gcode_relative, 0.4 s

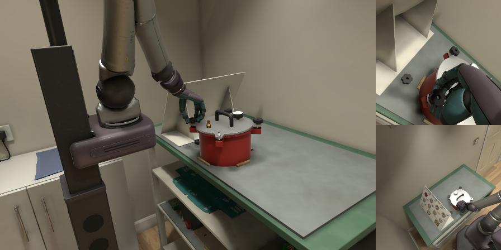R 337 18 156, -1 1 -100, 100 3 -1, 24, tips 12 27 123, 22 65 125, 4 66 125, -13 61 122, -27 62 109. Base. Camera -139 -818 471, 45 83 -33, 86 -50 -8

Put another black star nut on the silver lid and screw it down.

G91 G1 X0.6 Y1.3 Z0.2 A-0.5 B-0.3 C-18.6 S9.1
M100 (thumb) 0.4 -0.2 0.4
M100 (index) 0.3 -0.5 -0.9
M100 (middle) 0.0 -0.1 0.9
M100 (base) 0.1 0.3 0.0
